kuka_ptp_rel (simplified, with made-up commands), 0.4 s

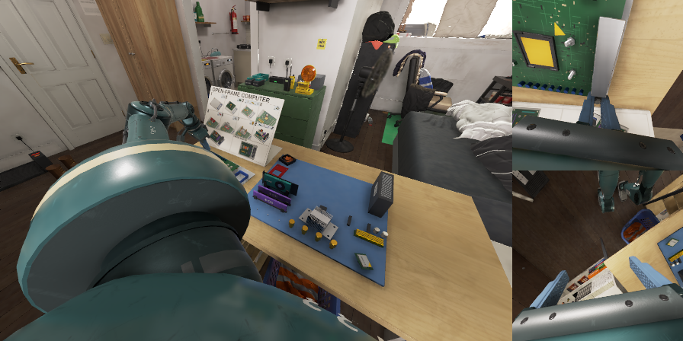R joints 114 67 -81 123 -65 109 -119, 328 -269 295, 1 1 -100, 0 100 1, 110. L joints 18 89 -47 34 128 -62 -51, 261 809 43, 28 6 -96, -23 97 0, 13. Torso joints 379. Base. Head 57 40. Camera 75 70 497, 42 64 -64, 84 -54 0

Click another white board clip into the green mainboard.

R: PTP_REL {A1 0.02, A2 -0.06, A3 0.00, A4 -0.03, A5 0.02, A6 0.02, A7 0.03}
L: PTP_REL {A1 0.48, A2 -1.12, A3 0.27, A4 -1.06, A5 -0.87, A6 0.03, A7 -0.37}
L: GRIP(0.0)
